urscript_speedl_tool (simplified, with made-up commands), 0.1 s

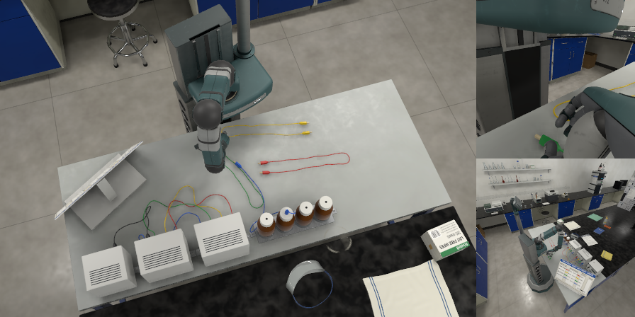R -160 1918 943, -43 81 41, 69 0 73, 14, tips 17 27 106, 17 67 108, 6 43 74. Base. Camera 1943, -3 91 41, 100 3 0

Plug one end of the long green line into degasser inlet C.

speedl(in_tool([-0.007, 0.002, 0.022, 0.00, 0.00, 0.00]), a=5)
rq_move(218)
set_thumb([0.000, 0.000, 0.000])
set_index([0.000, 0.000, 0.000])
set_middle([0.000, 0.000, 0.000])
set_base([0.000, 0.000, 0.00])
